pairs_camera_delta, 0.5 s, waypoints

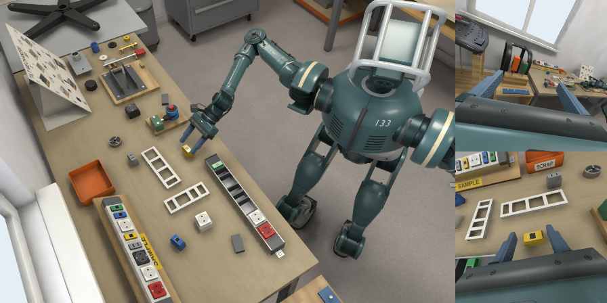R -149 -24 1395, -62 76 18, -61 -61 51, 60. L 648 249 879, -98 21 -5, -21 -85 48, 110. Base. Camera 1893, -2 -62 -78

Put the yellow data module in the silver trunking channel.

R: position x=-4 y=+6 z=+6 rotation rx=+0.0 ry=+0.0 rz=+0.0 grip=-29 | base forward=+0 left=+0 turn_left=+0.0
